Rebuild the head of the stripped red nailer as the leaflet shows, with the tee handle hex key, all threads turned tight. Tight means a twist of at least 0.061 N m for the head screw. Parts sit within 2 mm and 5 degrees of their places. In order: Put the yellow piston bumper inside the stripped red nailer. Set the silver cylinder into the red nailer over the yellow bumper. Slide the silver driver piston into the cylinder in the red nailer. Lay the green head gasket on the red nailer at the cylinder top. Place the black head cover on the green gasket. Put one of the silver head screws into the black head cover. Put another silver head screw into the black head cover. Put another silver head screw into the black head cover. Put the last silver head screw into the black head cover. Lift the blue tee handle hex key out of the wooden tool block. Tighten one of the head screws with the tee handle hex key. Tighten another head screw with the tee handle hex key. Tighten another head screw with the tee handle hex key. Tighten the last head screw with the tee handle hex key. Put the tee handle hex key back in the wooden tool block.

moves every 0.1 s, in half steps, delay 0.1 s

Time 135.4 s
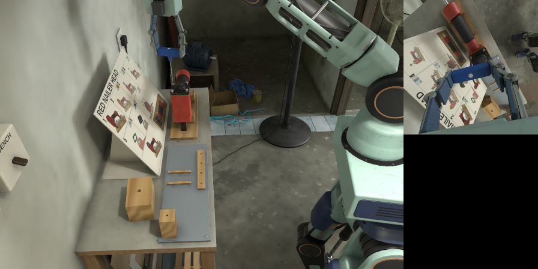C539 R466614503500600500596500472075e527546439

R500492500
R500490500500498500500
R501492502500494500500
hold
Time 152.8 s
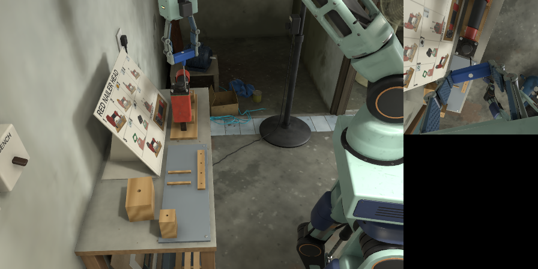C539 R478612491500600500568500573075e539527429

R499498498498386501500
R499500498500388500500
R502502499500388500500e509496509
R502500499500390500500
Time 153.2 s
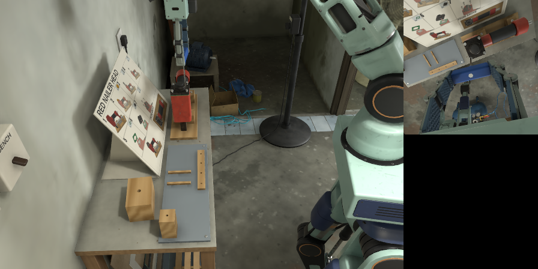C539 R478612491500600500489500599075e542526433

R499500498500388500500
R502498499502388499500
R502498499500386500500
R502500499500388500500
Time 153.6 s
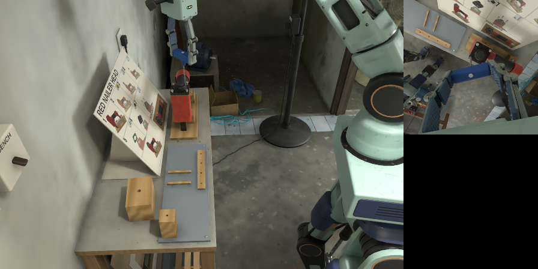C539 R478612491500600500418500557075e545525436

R501502502500388500500
R501500502499388498500
R500500500499386498500
R500500500500394500500
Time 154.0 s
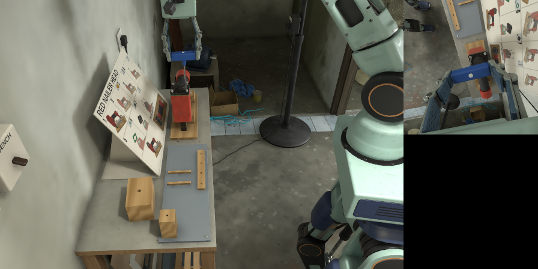C539 R478612491500600500403500474075e548525440

R502500499500424500500
R502498499500454500500
R500500500500480500500
hold
